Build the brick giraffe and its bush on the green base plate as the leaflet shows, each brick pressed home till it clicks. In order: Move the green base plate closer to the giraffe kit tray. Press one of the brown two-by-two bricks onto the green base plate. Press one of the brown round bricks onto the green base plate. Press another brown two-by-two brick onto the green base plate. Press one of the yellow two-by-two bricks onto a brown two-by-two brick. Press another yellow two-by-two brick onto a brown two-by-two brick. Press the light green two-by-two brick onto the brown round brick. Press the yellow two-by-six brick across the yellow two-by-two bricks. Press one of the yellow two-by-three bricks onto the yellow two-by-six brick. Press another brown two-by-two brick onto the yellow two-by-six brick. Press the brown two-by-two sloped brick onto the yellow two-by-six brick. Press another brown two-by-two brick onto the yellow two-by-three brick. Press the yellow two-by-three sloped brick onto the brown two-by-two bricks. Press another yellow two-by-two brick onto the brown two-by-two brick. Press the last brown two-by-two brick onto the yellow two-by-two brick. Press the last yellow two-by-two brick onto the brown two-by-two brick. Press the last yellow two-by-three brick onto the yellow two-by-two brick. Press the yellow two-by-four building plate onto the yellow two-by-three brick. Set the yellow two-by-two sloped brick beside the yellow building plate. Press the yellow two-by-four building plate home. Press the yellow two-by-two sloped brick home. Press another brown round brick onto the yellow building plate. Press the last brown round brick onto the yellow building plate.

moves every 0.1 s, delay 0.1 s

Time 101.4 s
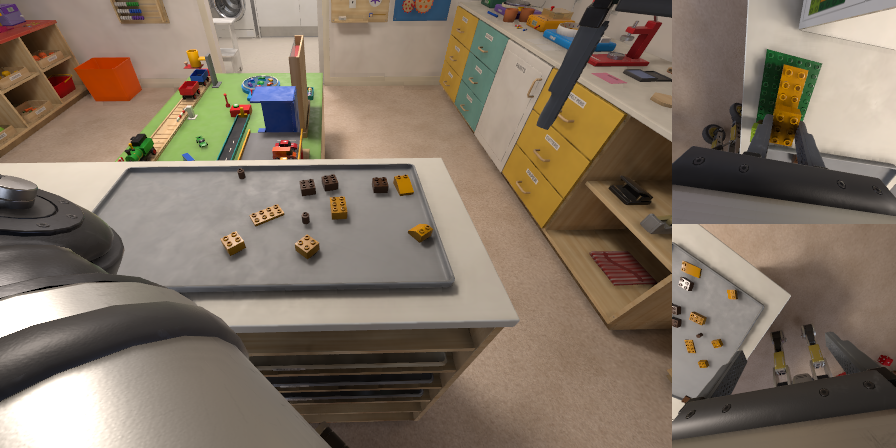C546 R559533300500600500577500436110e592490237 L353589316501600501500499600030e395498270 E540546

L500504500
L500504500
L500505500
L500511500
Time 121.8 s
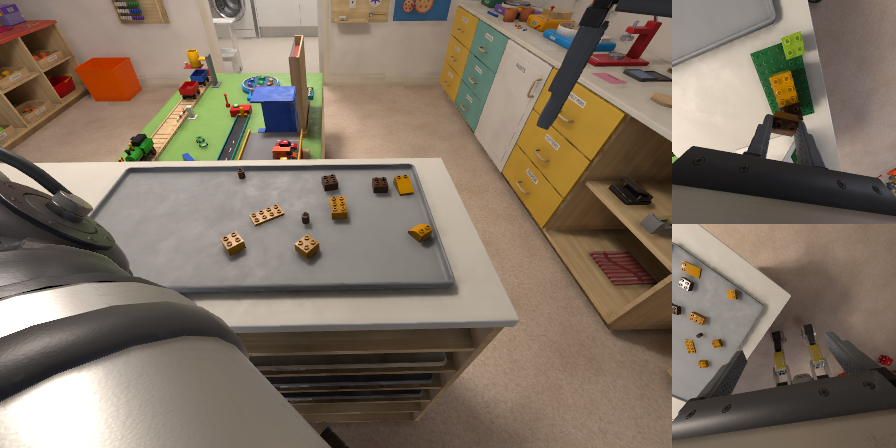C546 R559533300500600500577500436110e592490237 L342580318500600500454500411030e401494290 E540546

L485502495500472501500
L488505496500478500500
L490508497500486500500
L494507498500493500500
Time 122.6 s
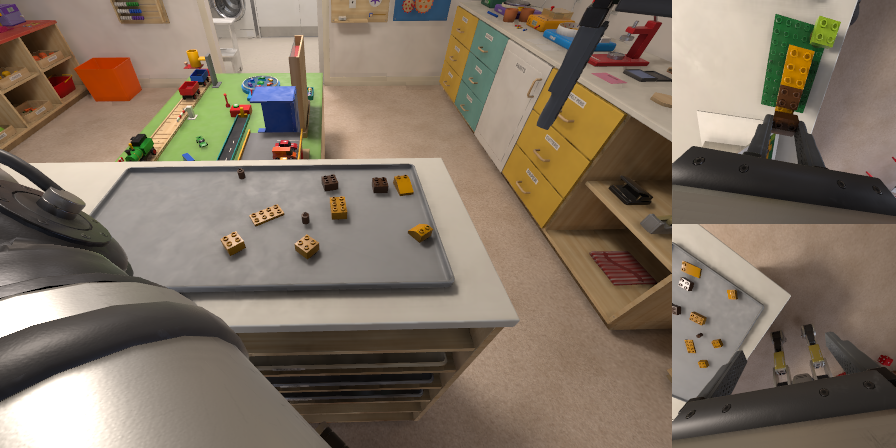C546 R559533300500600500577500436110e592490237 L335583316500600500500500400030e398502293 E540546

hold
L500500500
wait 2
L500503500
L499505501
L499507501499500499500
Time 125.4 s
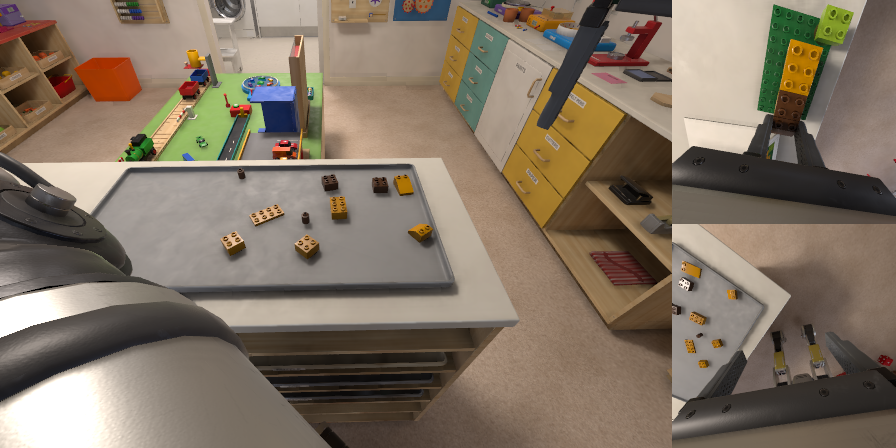C546 R559533300500600500577500436110e592490237 L335591316501600500500500400032e396507294 E540546

hold
L500493500
L500481500
L509475503500502500500
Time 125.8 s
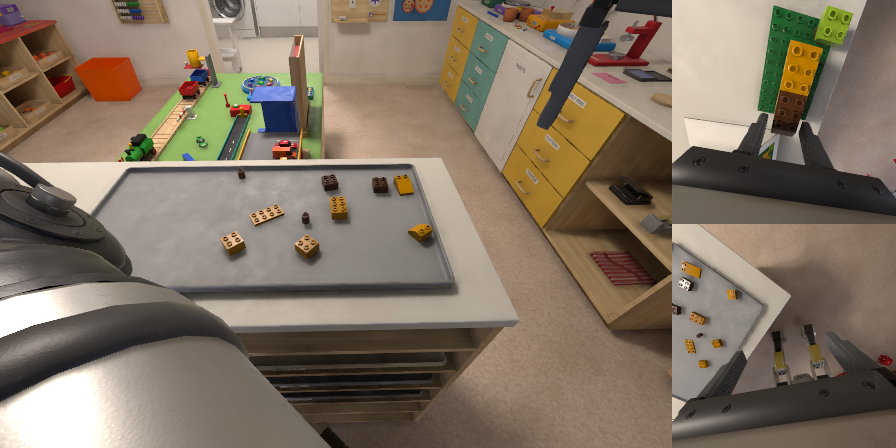C546 R559533300500600500577500436110e592490237 L335590316501600500500500400044e397506294 E540546

L525480509500506500503
L538488516500509500500
L546495519500510500500
L549500519500511500500
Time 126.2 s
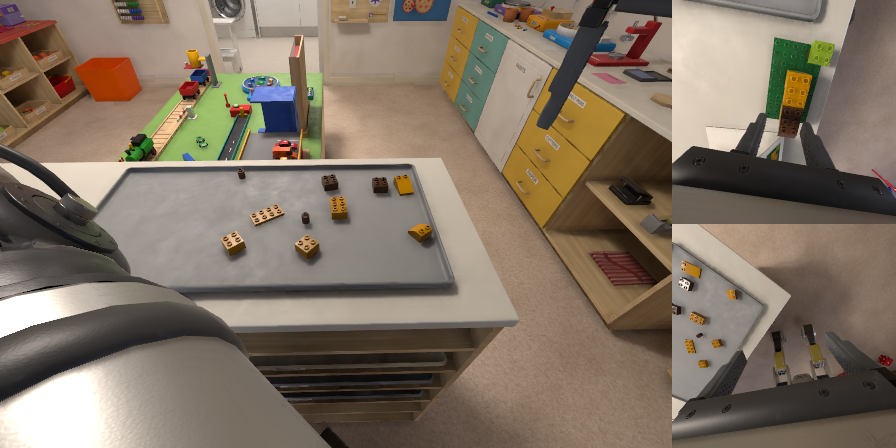C546 R558533300500600500577500436110e592490237 L344582320500600499492499400047e403494294 E540546

L550502519500511499500
L549503520500511499500
L549504520501511500500
L549505519501511500500
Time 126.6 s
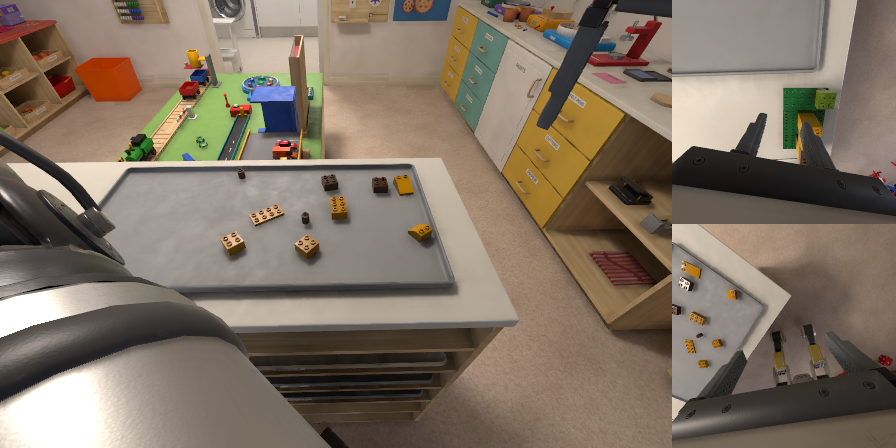C546 R558533300500600500577500436110e592490237 L366582328500600499475499403047e413484297 E540546

L549505519500511499500
L549505519500511499500
L549505519500511499500
L549505519500511500500
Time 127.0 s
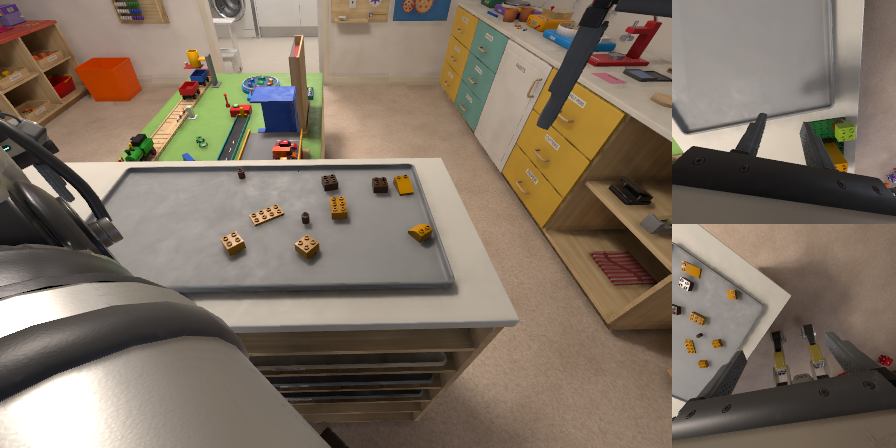C546 R559533300500600500577500436110e592490237 L388585337500600500459500409047e422478300 E540546

L549505519500511500500
L548505520500511499500
L548505520500511499500
L549505519500511499500
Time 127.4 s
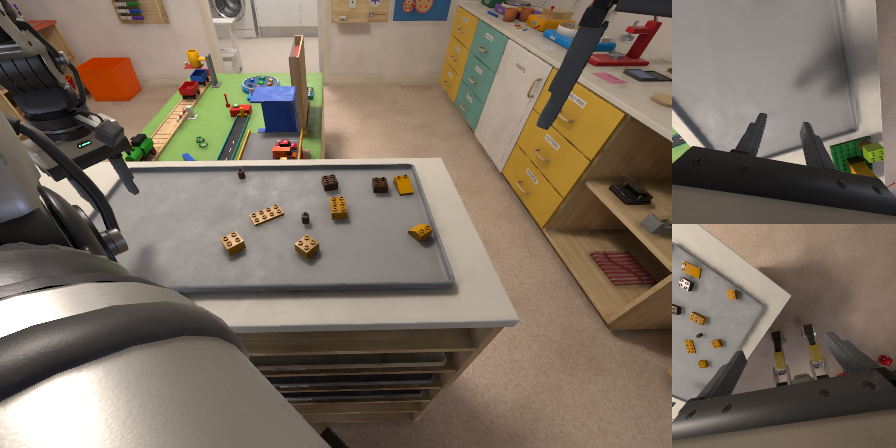C546 R558533300500600500577500436110e592490237 L409587346500600499444499417047e431476306 E540546

L549505519501512500500e512502510
L549506519501512500500e504505508
L549506519500511499500e501508510
L549505520500511499500e501510513
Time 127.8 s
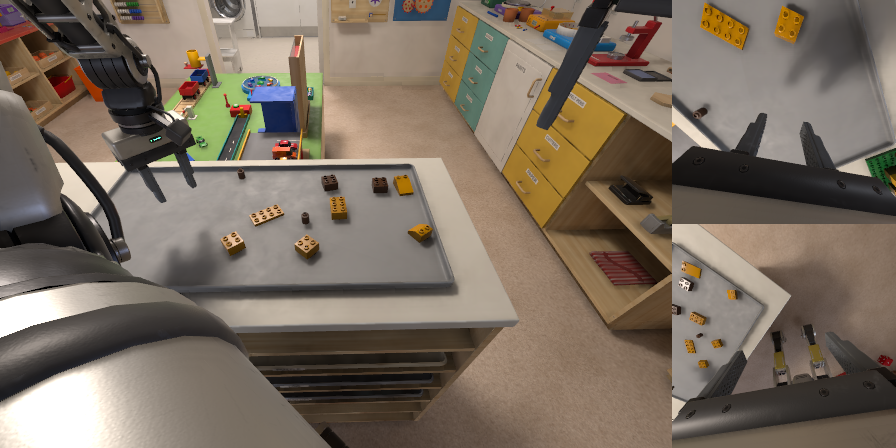C546 R558533300500600500577500436110e592490237 L431589354499600500430499429047e437477311 E540546

L549505520500511500500e502512514
L549505519500511500500e502516516
L549505520501511499500e501519518
L549505520501511499500e502521520
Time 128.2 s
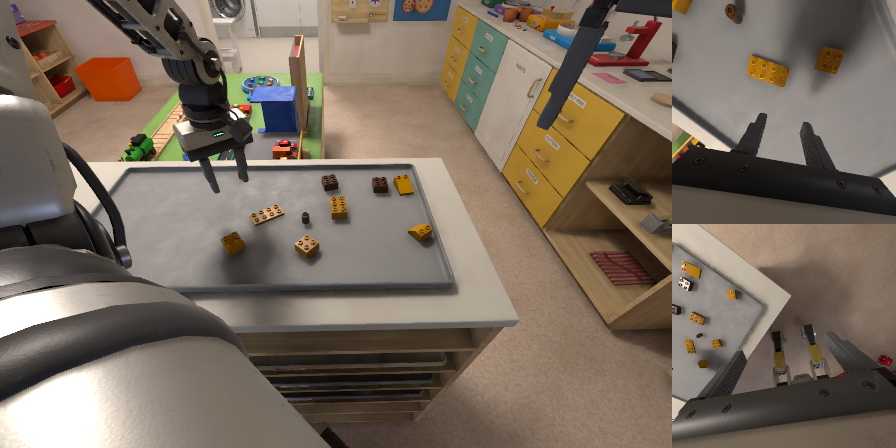C546 R559533300500600500577500436110e592490237 L453592363499600499419499441047e439483318 E540546

L549505519500511499500e506524521
L549505520500511499500e514523521
L549505520501511499500e521523520
L549505519501511500500e526522518
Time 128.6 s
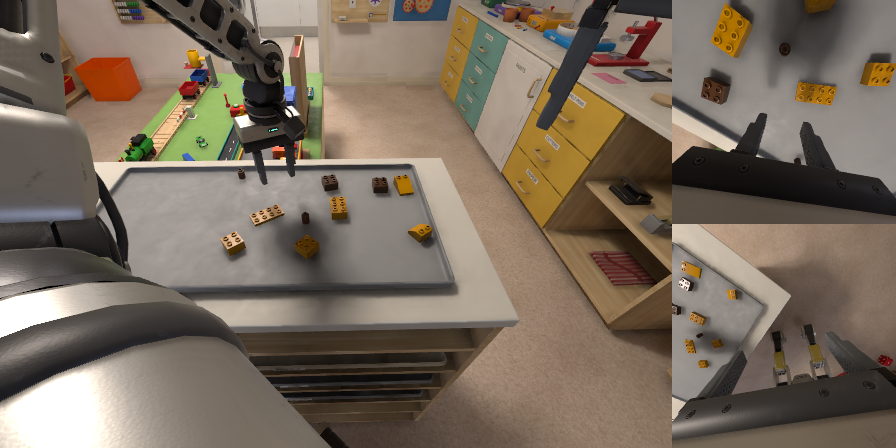C546 R558533300500600500577500436110e592490237 L474594372500600499410499456047e442493327 E540546

L547505518500511500500e527523517
L540506515500509499500e523522514
L528510510500506499500
L516509506501504499500
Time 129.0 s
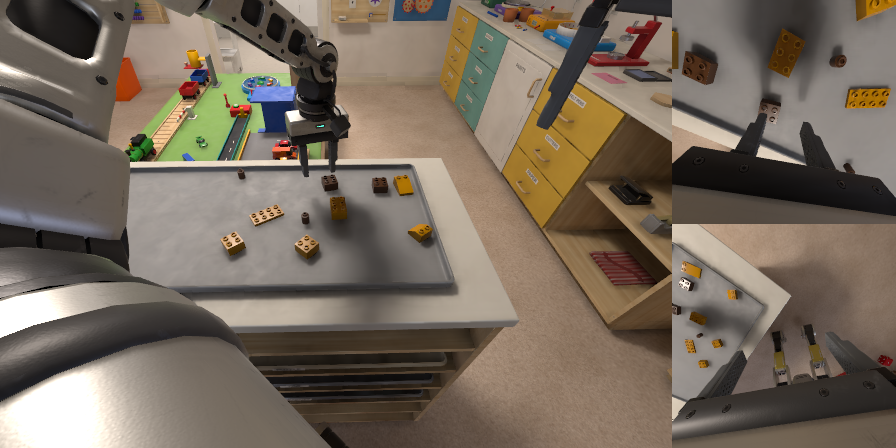C546 R558533300500600500577500436110e592490237 L493597380499600499405499470047e454503334 E540546

L506504502
L501501500
hold
hold
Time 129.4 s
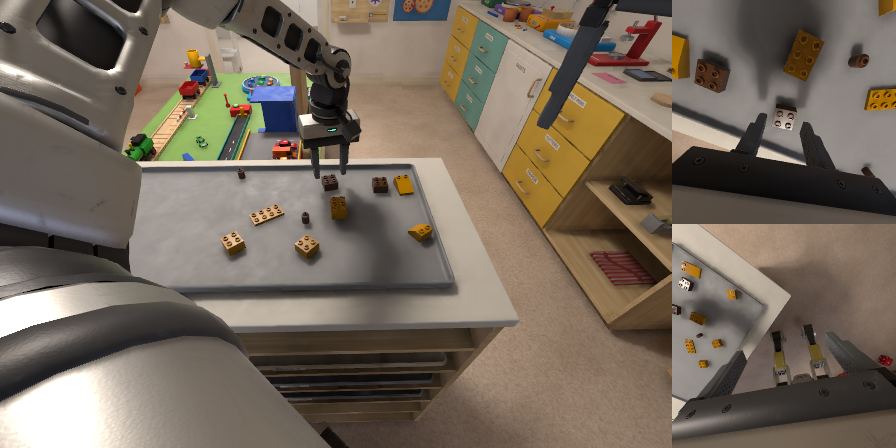C546 R559533300500600500577500436110e592490237 L498599381500600500404500474047e457505336 E540546

L499507501
L499515501
L500517501
L500513501
